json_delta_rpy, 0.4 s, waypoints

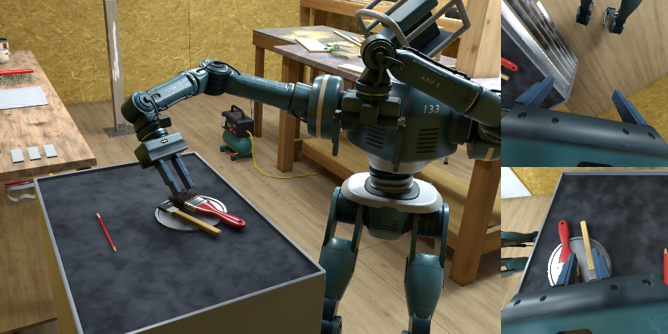R 478 -461 84, 26 62 -74, 92 -38 1, 29. L 410 -73 195, 0 0 -100, 0 100 0, 110. Camera 1396 -26 584, -88 -26 -41, -30 95 2

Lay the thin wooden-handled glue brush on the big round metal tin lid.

{"right": {"position": {"x": -35.4, "y": 20.9, "z": 67.3}, "rotation": {"roll": 0.0, "pitch": 0.1, "yaw": 0.0}, "grip": 0.27}, "left": {"position": {"x": -0.1, "y": 0.0, "z": 0.1}}}
